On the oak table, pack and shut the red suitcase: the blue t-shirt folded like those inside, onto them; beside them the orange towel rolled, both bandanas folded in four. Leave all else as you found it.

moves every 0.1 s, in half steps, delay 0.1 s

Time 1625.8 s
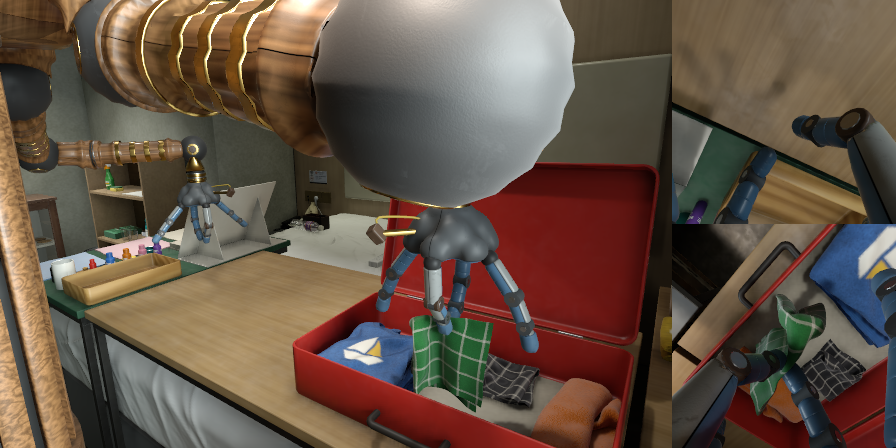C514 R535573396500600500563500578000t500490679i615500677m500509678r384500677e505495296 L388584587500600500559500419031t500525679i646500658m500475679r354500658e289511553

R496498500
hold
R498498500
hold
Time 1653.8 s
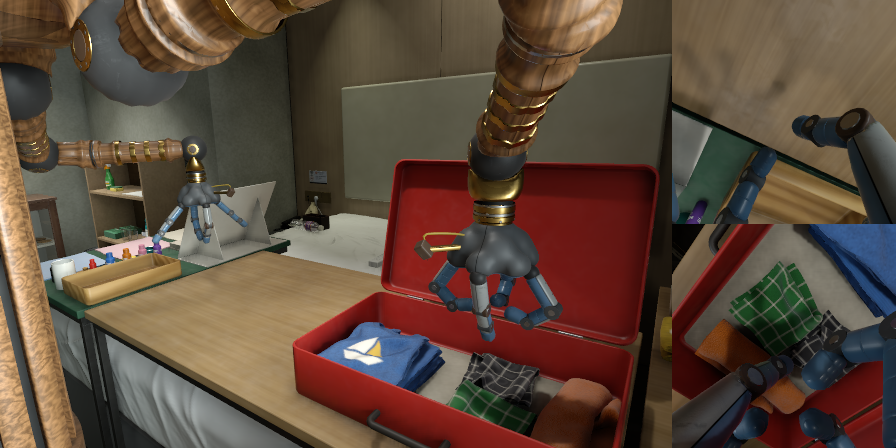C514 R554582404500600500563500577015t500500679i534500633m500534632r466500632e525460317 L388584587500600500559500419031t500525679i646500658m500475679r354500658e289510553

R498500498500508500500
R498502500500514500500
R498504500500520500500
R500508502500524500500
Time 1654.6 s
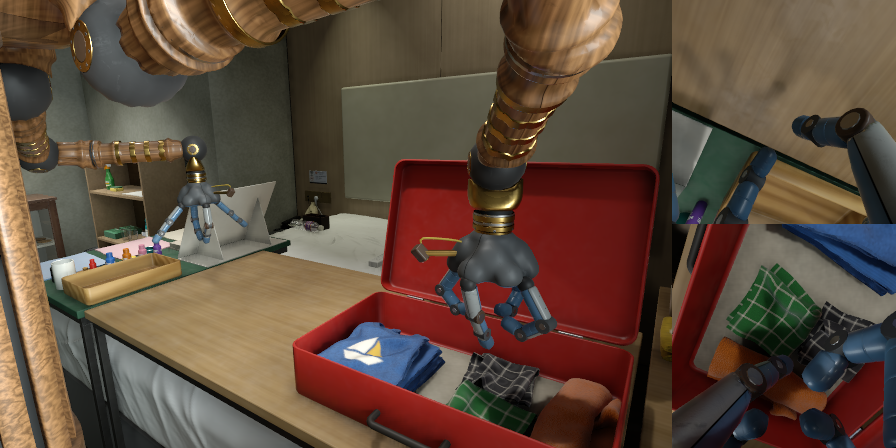C514 R554587405500600500584500554015t500500679i534500632m500534632r466500632e527465318 L388584587500600500559500419031t500525679i646500658m500475679r354500658e289511553

R498528504500528500500e508530506
R498532504500526500500e508532506
R496534506500526500500
R498534508500528500500
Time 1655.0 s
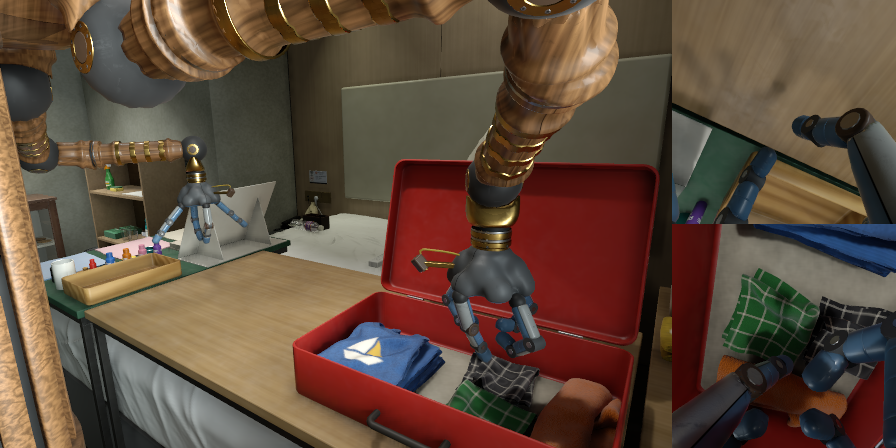C514 R554594406500600500593500536015t500500679i534500632m500534632r466500632e528471319 L388584587500600500559500419031t500525679i646500658m500475679r354500658e289511553

R496536508500526500500
R496536508500522498500
R494536510500520498500
R494532510500516500500e507530512
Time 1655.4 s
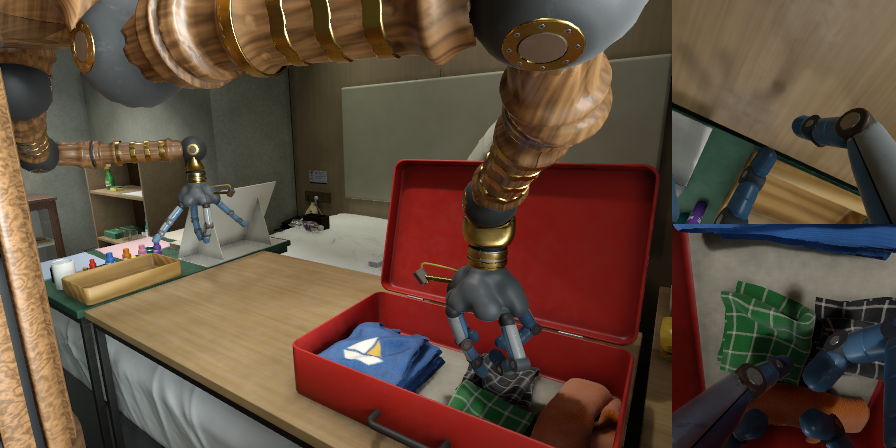C514 R553602408500600499598500518015t500500679i534500632m500534632r466500632e529480321 L388584587500600500559500419031t500525679i646500658m500475679r354500658e289511553

R494528508500512500500e507522512
R496522506502508498500
R496514504502504498500
R496506502500502500500
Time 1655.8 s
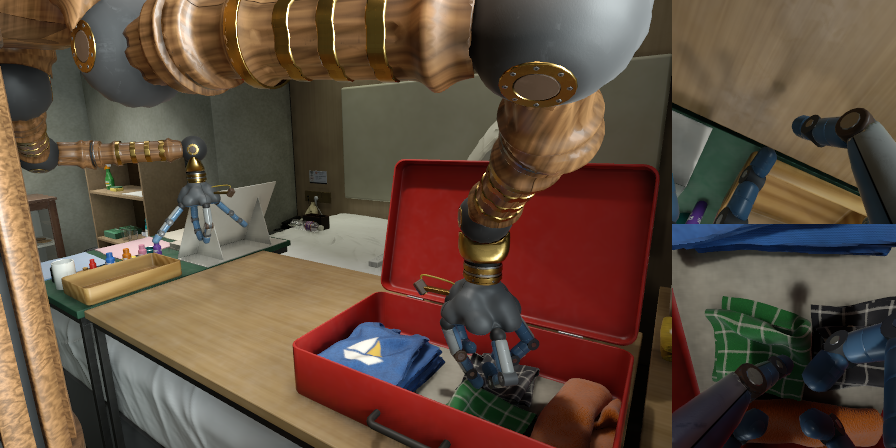C514 R552607410500600500599500511015t500500679i534500632m500534632r466500632e530484322 L388584587500600500559500419031t500525679i646500658m500475679r354500658e289511553

R496504502
R494504502
R494504504
R492506506
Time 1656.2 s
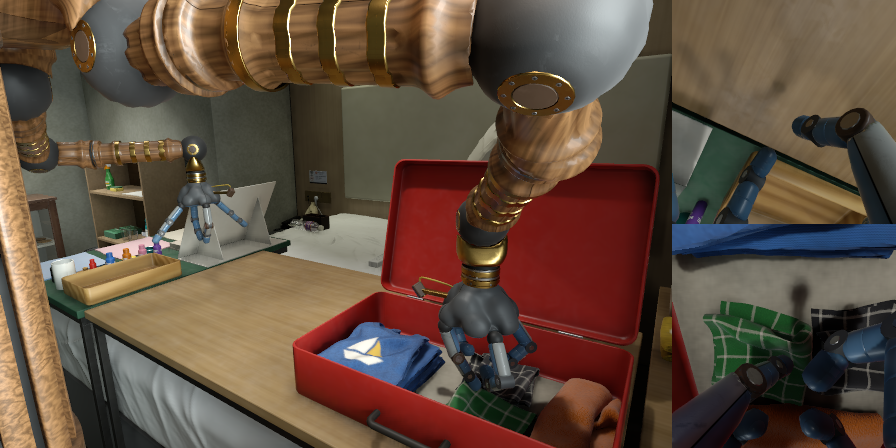C514 R552609410500600500599500511015t500500679i534500632m500534632r466500632e530485323 L388584587500600500559500419031t500525679i646500658m500475679r354500658e289511553

R492508506
R492508506
R492508506
R492508506
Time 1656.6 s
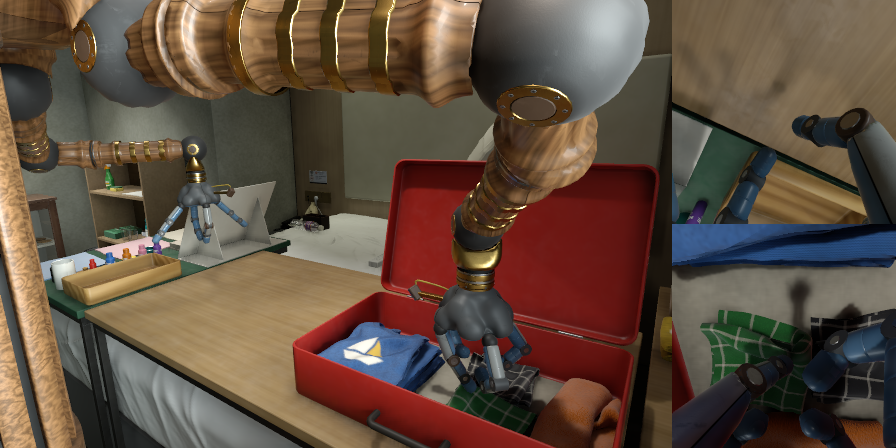C514 R550611412500600500599500511015t500500679i534500632m500534632r466500632e531487324 L388584587500600500559500419031t500525679i646500658m500475679r354500658e289511553

R492508506
R490508506
R490508506
R490508506
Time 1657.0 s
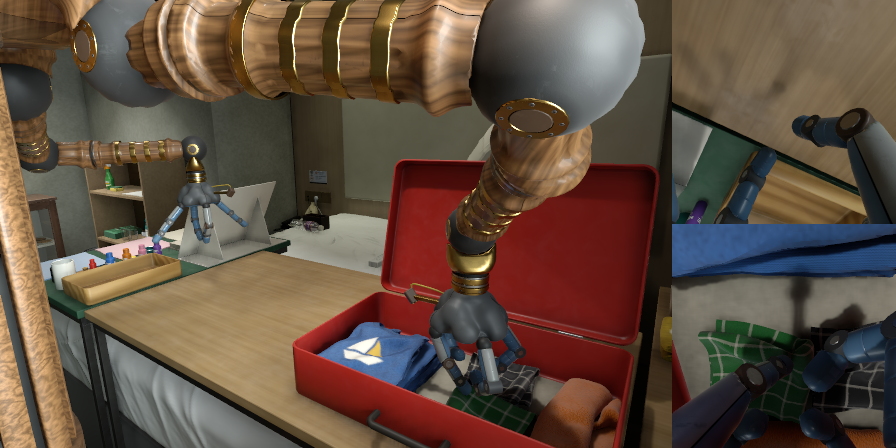C514 R548613413500600500599500511015t500500679i534500632m500534632r466500632e531489325 L388584587500600500559500419031t500525679i646500658m500475679r354500658e289511553

R492508506
R492508504
R492506504
R494504504
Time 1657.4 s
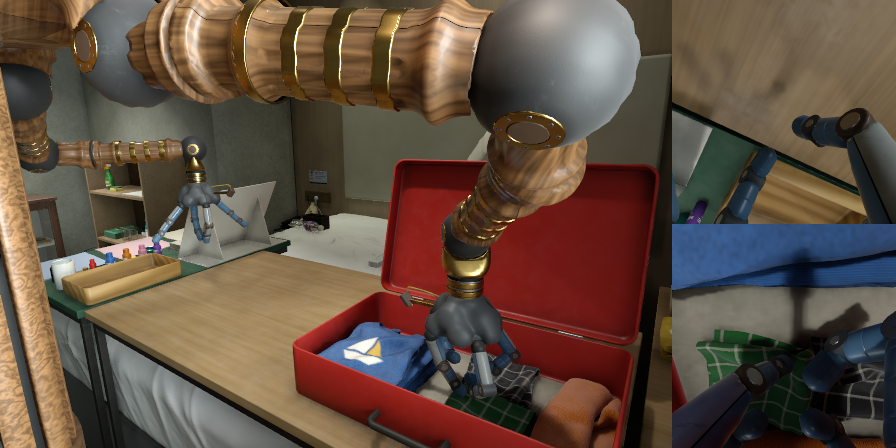C514 R547615414500600500599500511015t500500679i534500632m500534632r466500632e531491326 L388584587500600500559500419031t500525679i646500658m500475679r354500658e289511553

R496502502
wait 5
R498500500
hold
R500500498
hold
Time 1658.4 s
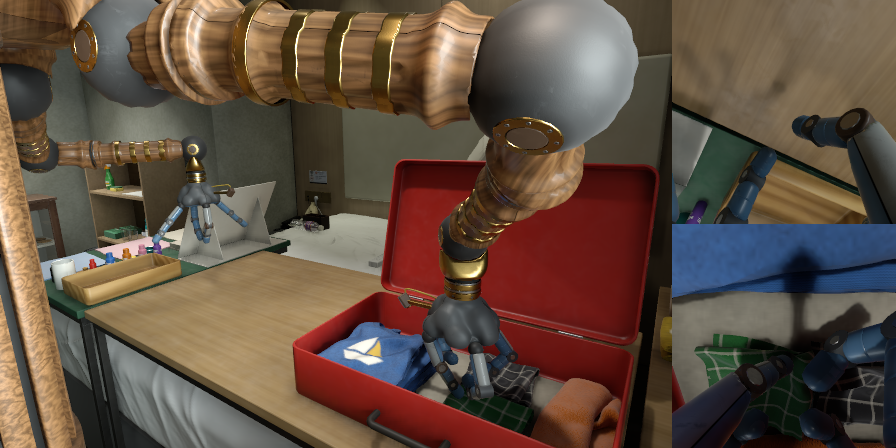C514 R546616415500600500599500511015t500500679i534500632m500534632r466500632e531492326 L388584587500600500559500419031t500525679i646500658m500475679r354500658e289511553

hold
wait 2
R500500500
R502500502
R502500504
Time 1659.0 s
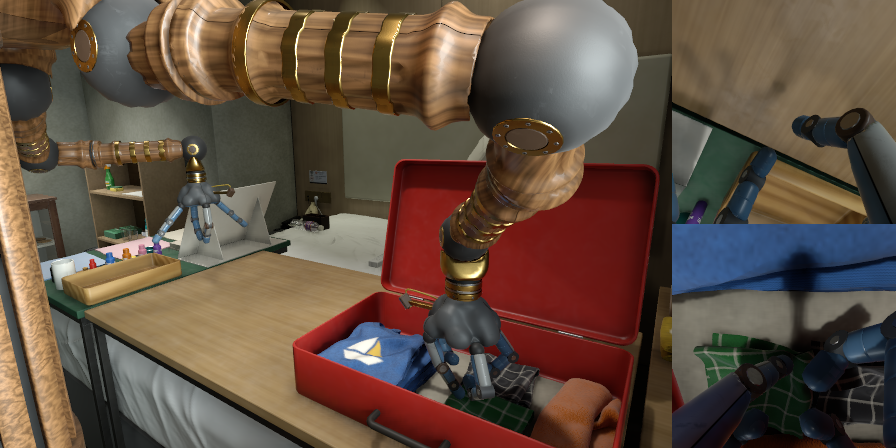C514 R547616415500600500599500511015t500500679i534500632m500534632r466500632e532492327 L388584587500600500559500419031t500525679i646500658m500475679r354500658e289511553

R504500504
R506500502
R506500502
R504500504500502498500
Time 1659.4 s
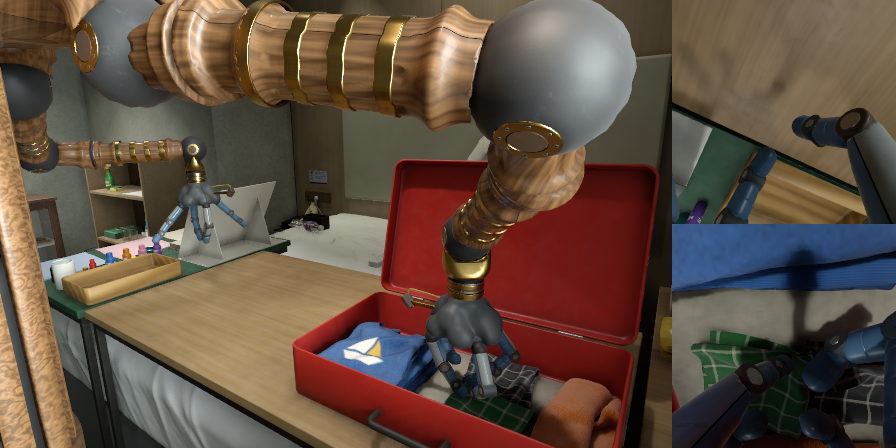C514 R548616416500600500599500511015t500500679i534500632m500534632r466500632e532492328 L388584587500600500559500419031t500525679i646500658m500475679r354500658e289511553

R504500504
R506500504
R504500502
R502500500
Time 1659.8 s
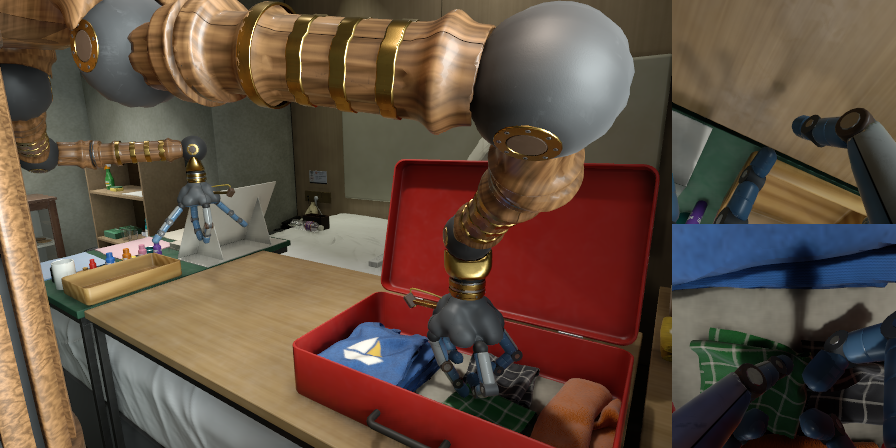C514 R549616417500600500600500510015t500500679i534500632m500534632r466500632e532493329 L388584587500600500559500419031t500525679i646500658m500475679r354500658e289511553

hold
R500498500
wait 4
R498496500
R498490500
R500484498
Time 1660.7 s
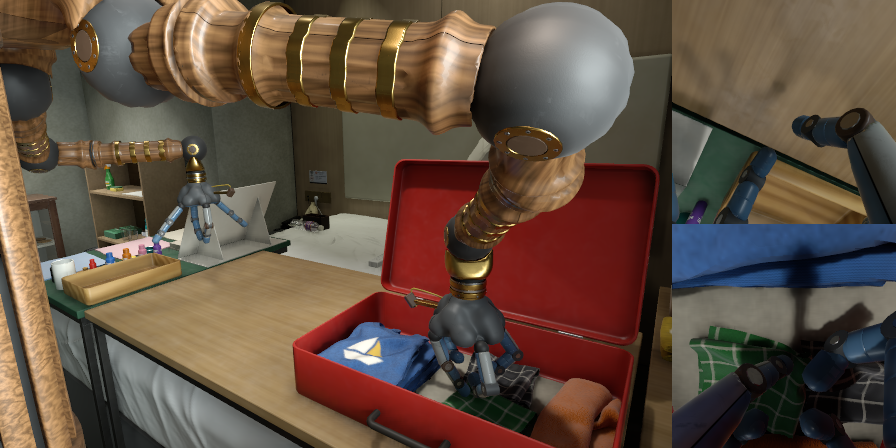C514 R550616417500600500600500510015t500500679i534500632m500534632r466500632e533493329 L388584587500600500559500419031t500525679i646500658m500475679r354500658e289511553

R500478498
R500474498500498500500
R502472498e504478500
R506474496e504480502
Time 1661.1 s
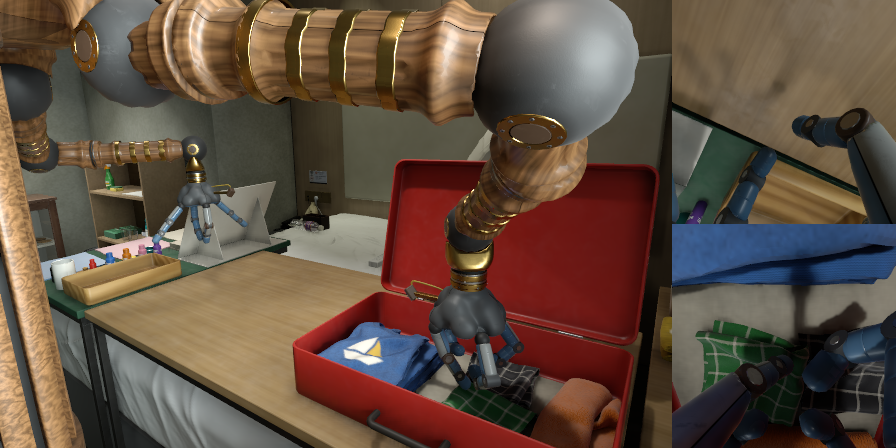C514 R550611417501600500599499511015t500500679i534500632m500534632r466500632e533489328 L388584587500600500559500419031t500525679i646500658m500475679r354500658e289511553

R512478497e504486504
R520482497e504488504
R524486497e506490508
R526488497
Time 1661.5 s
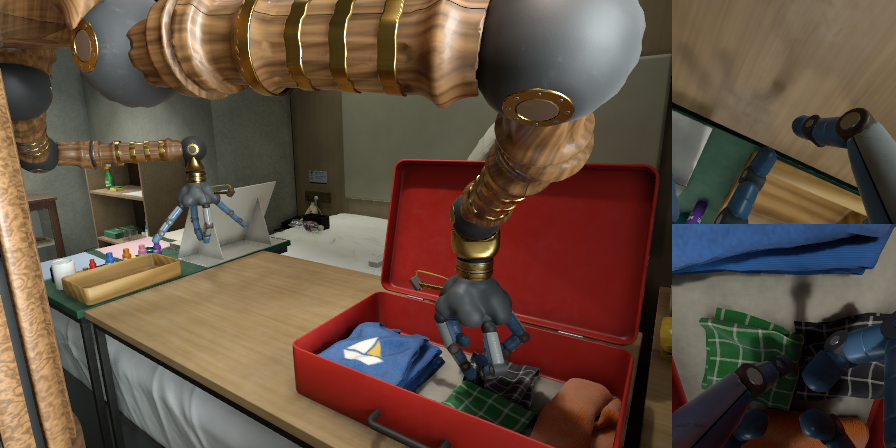C514 R554607417500600500599500511015t500500679i534500632m500534632r466500632e533486328 L388584587500600500559500419031t500525679i646500658m500475679r354500658e289511553

R526492497
R526494499
R524498501
R524502501
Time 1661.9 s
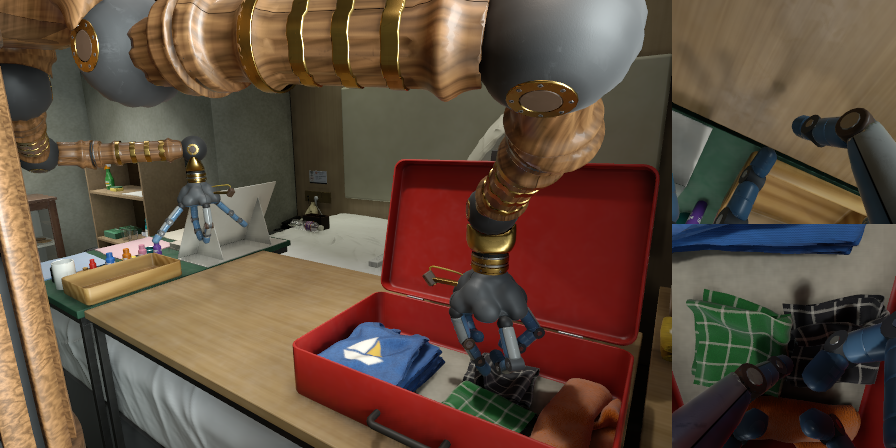C514 R560606417500600500599500511015t500500679i534500632m500534632r466500632e534485329 L388584587500600500559500419031t500525679i646500658m500475679r354500658e289511553

R526506503
R526508503
R522512503
R514516501
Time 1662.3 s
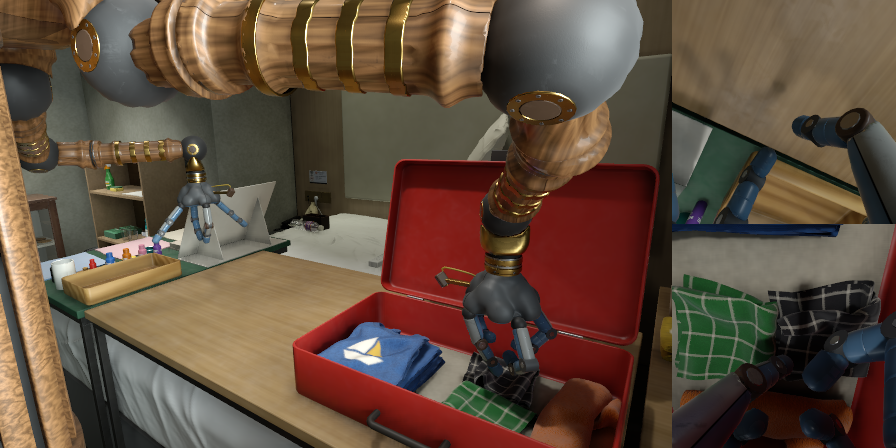C514 R566607417500600500599500511015t500500679i534500632m500534632r466500632e535487331 L388584587500600500559500419031t500525679i646500658m500475679r354500658e289511553

R506522500
R500522502e505514514
R498520502e505512514
R496514502e502510506
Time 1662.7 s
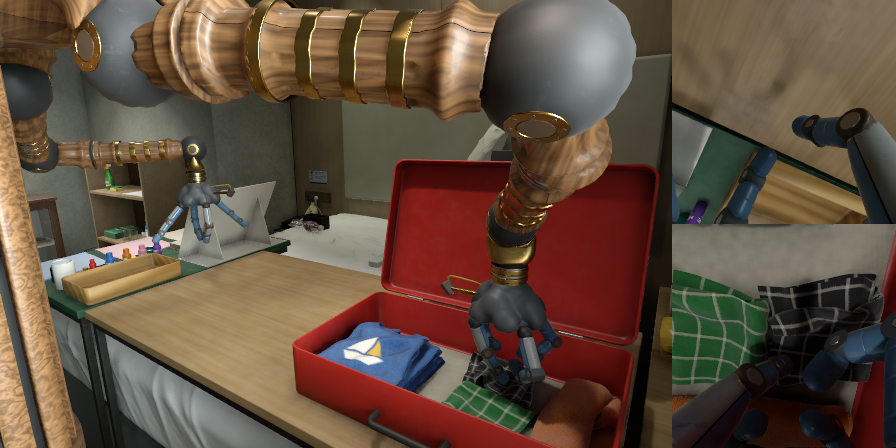C514 R567612418500600500599500511015t500500679i534500632m500534632r466500632e535490333 L388584587500600500559500419031t500525679i646500658m500475679r354500658e289511553

R496510500e502508506
hold
hold
hold
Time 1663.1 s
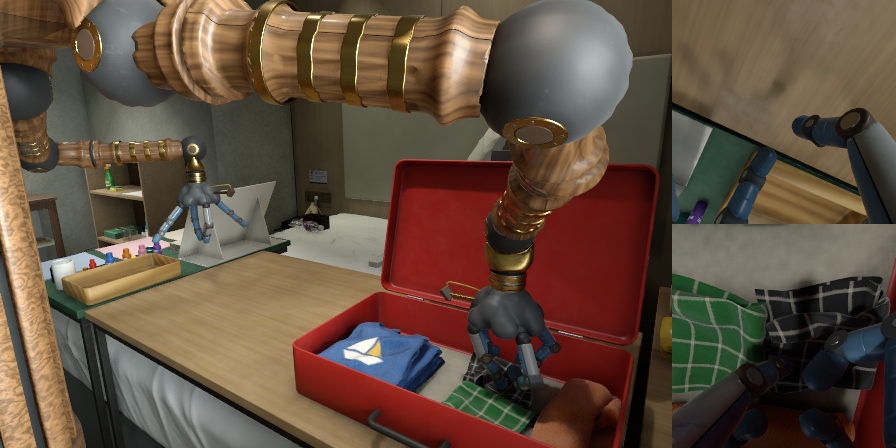C514 R567614418500600500599500511015t500500679i534500632m500534632r466500632e535491334 L388584587500600500559500419031t500525679i646500658m500475679r354500658e289511553

R496498500
R496500502
R494500506
R492500508
R492500508502500502500
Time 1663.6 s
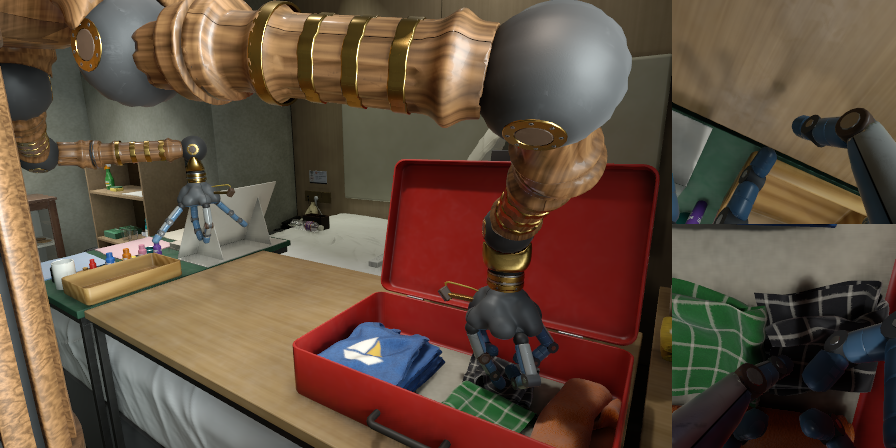C514 R566615419500600500599500511015t500500679i534500632m500534632r466500632e536492334 L388584587500600500559500419031t500525679i646500658m500475679r354500658e289511553

R490502508
R490500508500502500500
R490498508
R490498510
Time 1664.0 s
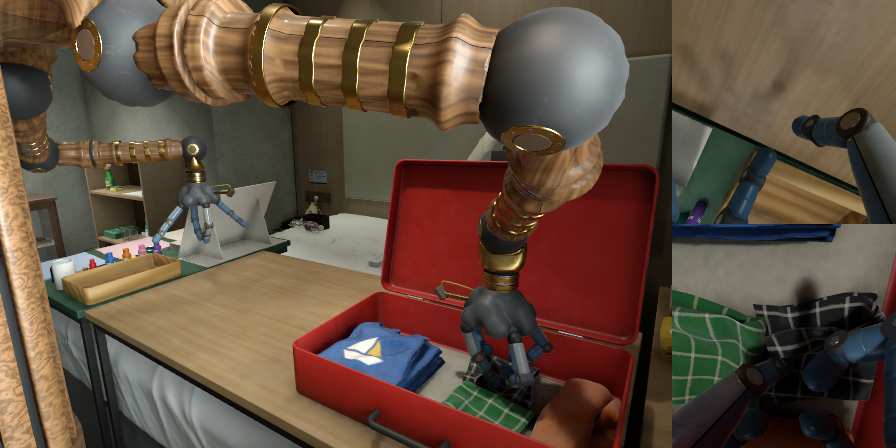C514 R564615421500600500600500510015t500500679i534500632m500534632r466500632e536492335 L388584587500600500559500419031t500525679i646500658m500475679r354500658e289511553

R490500510
R492500510
R492498508
R490498508
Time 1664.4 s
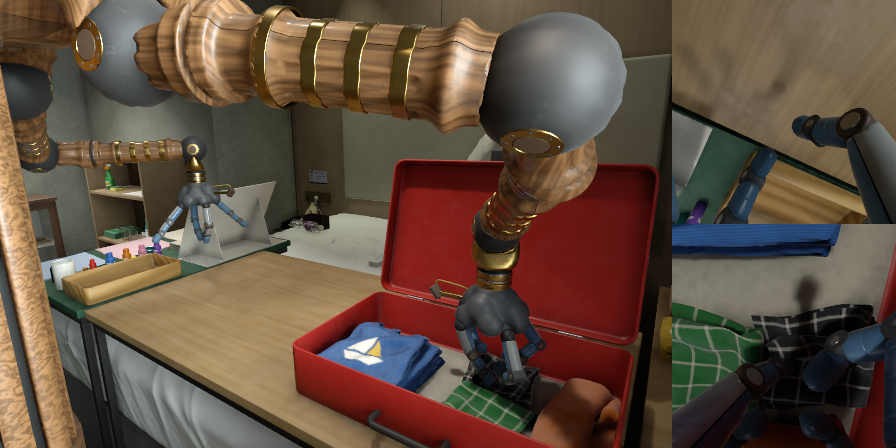C514 R562615423500600500600500510015t500500679i534500632m500534632r466500632e536493336 L388584587500600500559500419031t500525679i646500658m500475679r354500658e289511553

R490498508
R490498508
R488498507
R488500507e506498510
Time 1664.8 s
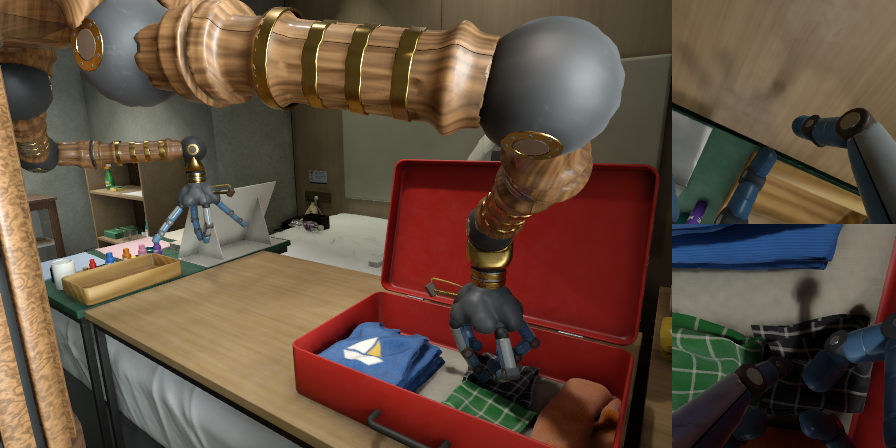C514 R560615425500600500600500510015t500500679i534500632m500534632r466500632e537494337 L388584587500600500559500419031t500525679i646500658m500475679r354500658e289511553

R488500507
R490498508
R490496508
R490498508
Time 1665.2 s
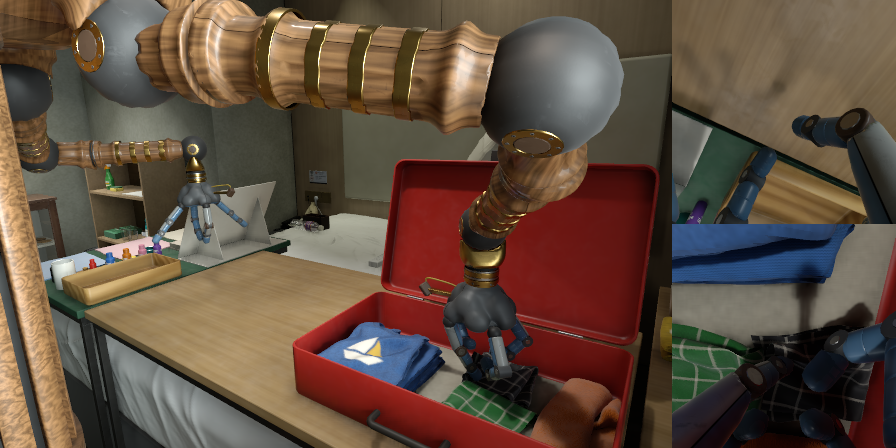C514 R558615427500600500600500510015t500500679i534500632m500534632r466500632e537493338 L388584587500600500559500419031t500525679i646500658m500475679r354500658e289511553

R488500507
R490498506
R490498506
R492498504
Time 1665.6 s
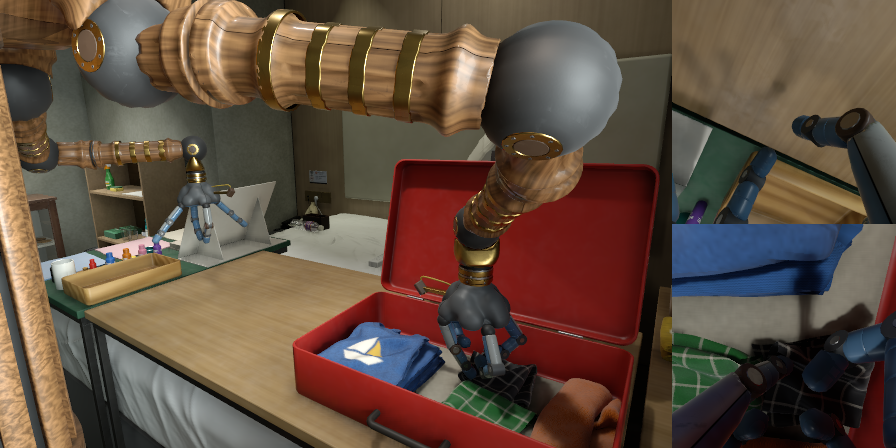C514 R556615429500600500600500510015t500500679i534500632m500534632r466500632e538494339 L388584587500600500559500419031t500525679i646500658m500475679r354500658e289511553

R494500502
hold
hold
hold
R498492500
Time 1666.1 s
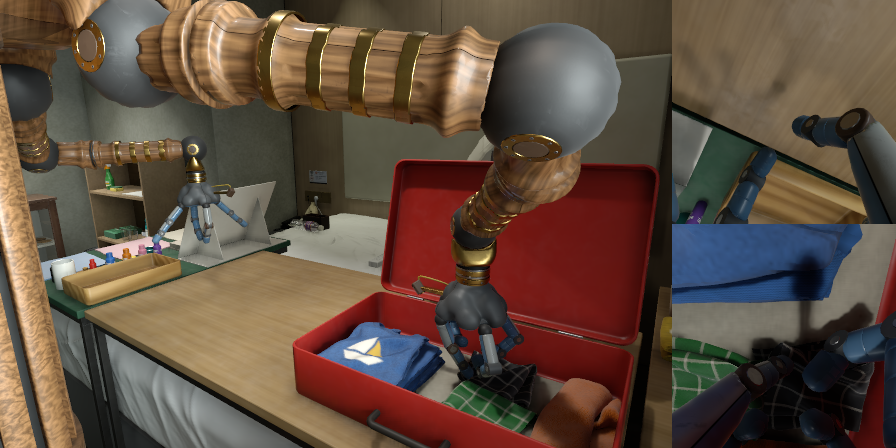C514 R555615429500600500600500510015t500500679i534500632m500534632r466500632e538494339 L388584587500600500559500419031t500525679i646500658m500475679r354500658e289511553

R498484500
R498474500
R498466500
R498460500e504472500
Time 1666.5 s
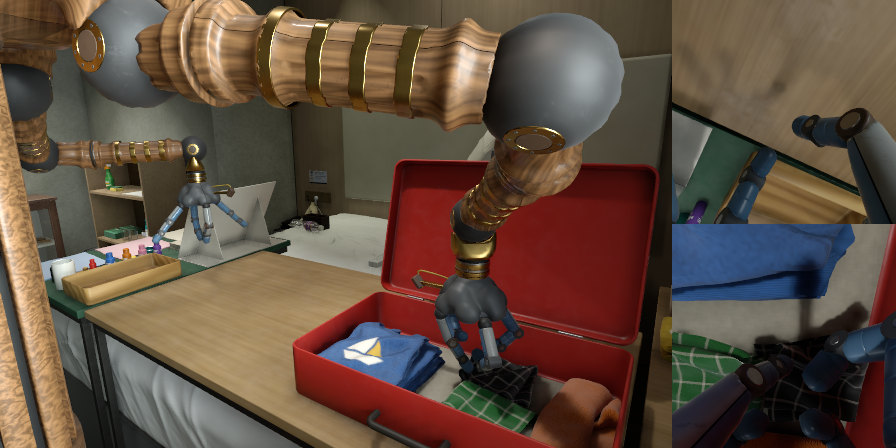C514 R555610429500600500599500510015t500500679i534500632m500534632r466500632e538491338 L388584587500600500559500419031t500525679i646500658m500475679r354500658e289511553

R498458500500498500500e504468498
R500456498e502470496
R498456496500500500500e500472494
R498456494
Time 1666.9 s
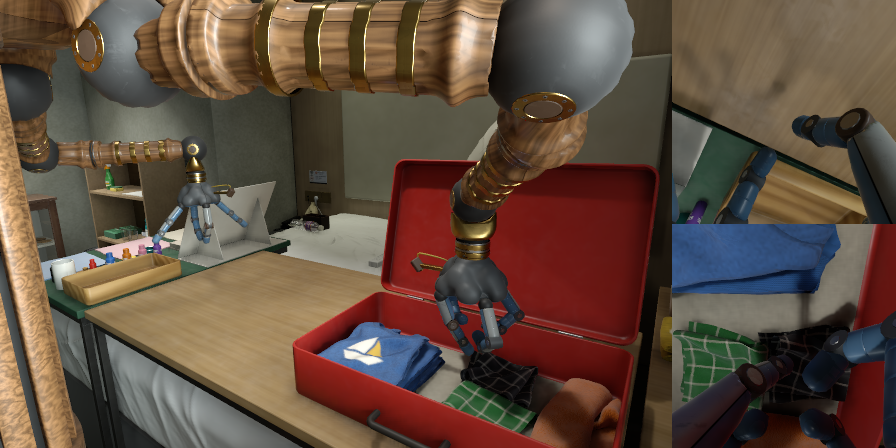C514 R555601429500600500599500511015t500500679i534500632m500534632r466500632e538484337 L388584587500600500559500419031t500525679i646500658m500475679r354500658e289510553

R496456494
R496456492
R496456490
R496458490
